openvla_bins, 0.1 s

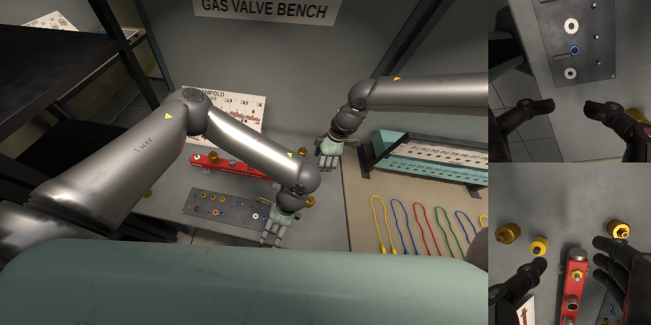R 309 -8 687, -1 55 84, -3 84 -55, 55, tips 0 -37 144, 23 35 146, 0 36 147, -23 36 147. L 126 212 626, 1 54 84, 46 -75 48, 30, tips 0 25 128, 23 -101 130, 0 -23 130, -23 -102 129. Base. Head 2 57. Camera 752, 0 -54 -84

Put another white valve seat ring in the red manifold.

127 128 128 128 128 128 112 128 128 128 128 128 128 128 128 128 128 128 128 127 128 128 128 128 128 61 128 128 128 128 128 128 128 128 128 128 128 128 128 128 128 128 128
